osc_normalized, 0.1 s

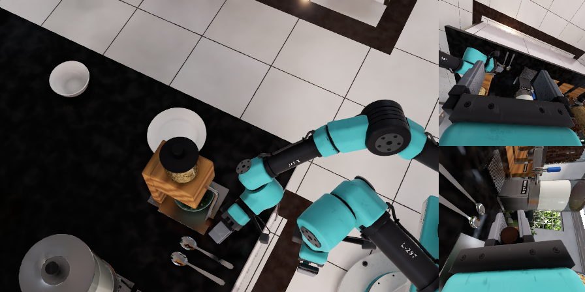R 740 157 162, 49 84 -24, 5 25 97, 23. L 493 194 490, 0 0 -100, 0 100 0, 94. Camera 554 505 1648, 16 -38 -91, -95 -32 -4

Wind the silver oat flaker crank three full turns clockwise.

[0.000, -0.005, 0.124, 0.000, 0.000, 0.000, 0.60, -0.001, 0.002, 0.000, 0.000, 0.000, 0.000, -1.00]
